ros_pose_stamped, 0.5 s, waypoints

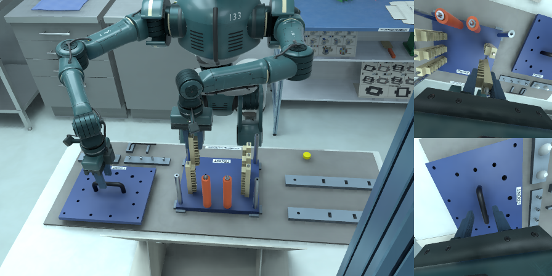R 547 -309 97, 0 0 -100, -100 0 0, 42. L 478 -41 189, 0 0 -100, -1 -100 0, 26. Base. Camera 1233 100 901, -74 -10 -67, -10 99 -4
right_pose: {position: {x: 0.5469, y: -0.3092, z: 0.0974}, orientation: {x: -0.708, y: 0.706, z: -0.001, w: 0.000}}
right_gripper: {position: 0.0423}
left_pose: {position: {x: 0.4780, y: -0.0407, z: 0.1891}, orientation: {x: 1.000, y: -0.004, z: -0.001, w: 0.001}}
left_gripper: {position: 0.0256}
base: {forward: 0.0000, left: 0.0000, turn_left: 0.000}

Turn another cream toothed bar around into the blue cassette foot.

right_pose: {position: {x: 0.5476, y: -0.3095, z: 0.0975}, orientation: {x: -0.708, y: 0.706, z: -0.001, w: 0.000}}
left_pose: {position: {x: 0.4768, y: -0.0489, z: 0.1571}, orientation: {x: 1.000, y: -0.002, z: 0.000, w: 0.003}}
left_gripper: {position: 0.0000}
base: {forward: -0.0008, left: 0.0000, turn_left: 0.000}
